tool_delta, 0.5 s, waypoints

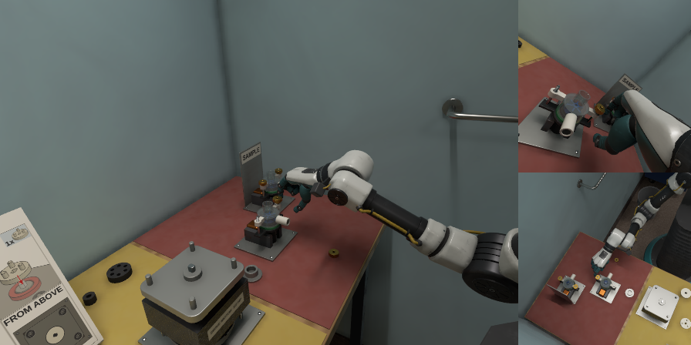R 53 420 752, -31 91 29, -66 -42 62, 26, tips 15 20 124, 14 79 126, 6 43 74, -10 40 66, -21 39 59. Base. Camera 526, -3 40 92, 100 7 0

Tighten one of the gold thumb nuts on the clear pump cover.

R530504500500500500496t500499500i502491499m500500499r500501499l500500500 B500500500
